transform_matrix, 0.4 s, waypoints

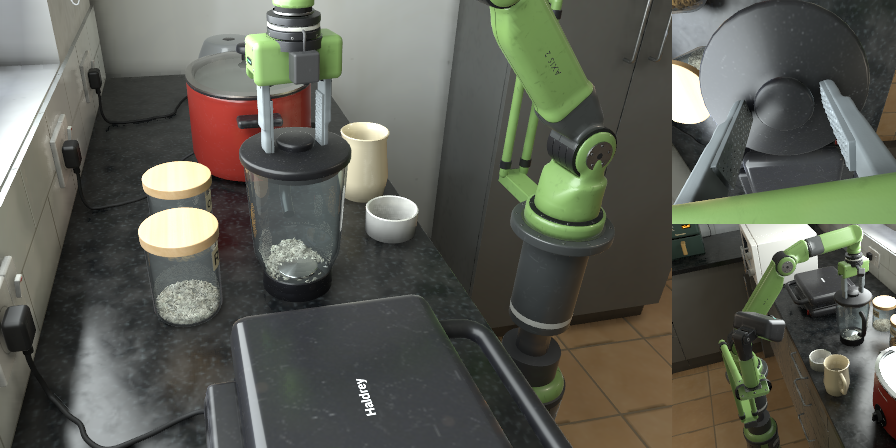R 471 51 224, 0 0 -100, -99 -17 0, 64. Camera 599 782 547, -21 -83 -52, -97 23 2
matrix: 0.171 -0.985 0.001 0.471 -0.985 -0.171 0.003 0.051 -0.003 -0.002 -1.000 0.224; gripper: 0.064

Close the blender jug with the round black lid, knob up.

matrix: 0.172 -0.985 -0.001 0.471 -0.985 -0.172 0.004 0.051 -0.004 0.000 -1.000 0.233; gripper: 0.104
